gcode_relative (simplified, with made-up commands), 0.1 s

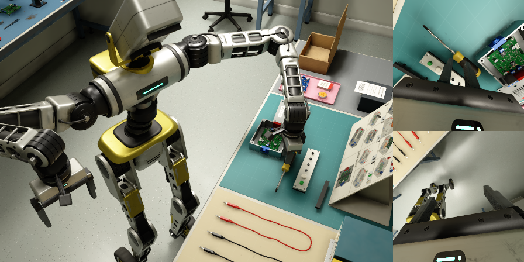R 310 -394 1199, 0 0 -100, 0 -100 0, 110. L 417 322 924, 0 0 -100, -80 60 0, 26. Base. Camera 936 -515 2005, -54 45 -71, 65 76 -2

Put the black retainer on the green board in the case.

T2 G91 G1 X23.7 Y-0.3 Z-0.7 A-0.1 B0.1 C7.7 S25.9
